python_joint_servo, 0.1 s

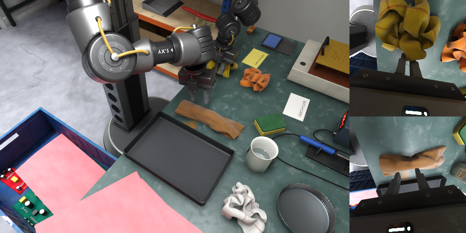R joints 35 21 -75 94 -69 -57 41, 386 -113 104, 17 5 -98, 97 17 18, 39. L joints 33 19 -79 80 -62 -49 41, 345 131 33, 0 0 -100, 100 -1 0, 12. Torso joints 945. Base. Camera 637 -634 741, -35 51 -79, 83 56 0
right.servo_j([0.614, 0.374, -1.301, 1.636, -1.207, -0.994, 0.714])
right.gripper.move(0.039)
left.servo_j([0.570, 0.340, -1.380, 1.396, -1.083, -0.849, 0.724])
left.gripper.move(0.012)
torso.move(0.945)
base.move(0.000, 0.000, 0.000)

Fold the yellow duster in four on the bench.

right.servo_j([0.611, 0.380, -1.297, 1.639, -1.200, -0.985, 0.706])
left.servo_j([0.574, 0.344, -1.367, 1.424, -1.123, -0.858, 0.758])
left.gripper.move(0.004)
